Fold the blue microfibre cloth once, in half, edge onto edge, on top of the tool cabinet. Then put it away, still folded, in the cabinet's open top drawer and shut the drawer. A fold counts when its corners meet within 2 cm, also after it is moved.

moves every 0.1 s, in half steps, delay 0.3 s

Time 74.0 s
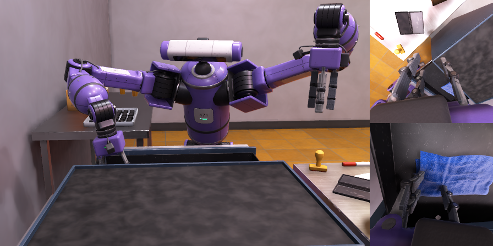C515 R445620518518598500598482505057e395536589 L603548498500600500458500409050e638518567

R501490504 L490504509499516502503
R504476507500502500500 L481508515499528504500
R506466509500504500500 L473512522500542506506
R507464511500508500500 L466516528498552509500
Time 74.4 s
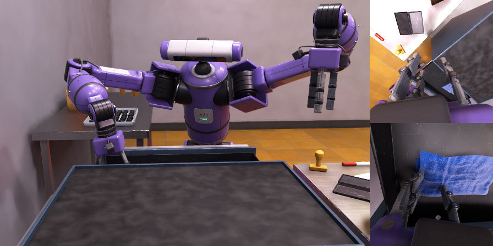C515 R445619519518598501598482504058e394536589 L602548499499600500452499412050e639519568

R505468511501514502497 L461518531498558509506
R504478514501522502500 L459518534496562509500
R502490514501528502495 L459518534496562509503
R498498515501532502500 L459518534494562510500
